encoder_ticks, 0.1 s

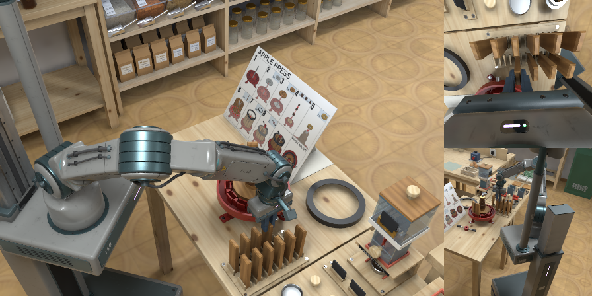R joints 25 50 52 102 -49 53 -89, 568 101 917, 0 0 -100, -68 -73 -1, 11. Torso joints 550. Base. Camera 647 -653 1936, -19 69 -70, 97 26 0
2336,2615,2644,3211,1494,2655,1039,11,550,0,0,2048

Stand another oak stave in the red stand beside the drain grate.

2350,2576,2682,3189,1541,2708,1006,0,550,0,0,2048
